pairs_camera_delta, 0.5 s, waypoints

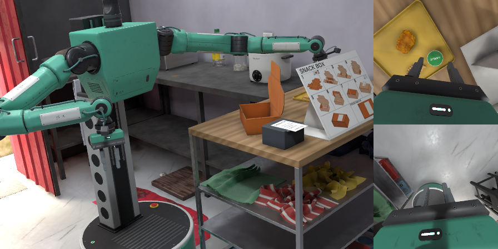R -261 144 1508, 12 97 20, -93 18 -32, 34. L 679 -189 2086, 35 89 28, -1 31 -95, 63. Base. Camera 629, -10 -94 -32

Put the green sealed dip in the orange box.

R: position x=+0 y=+0 z=+0 | L: position x=+2 y=+0 z=-2 rotation rx=+0.3 ry=+0.1 rz=-0.4 | base forward=+0 left=+0 turn_left=+0.0
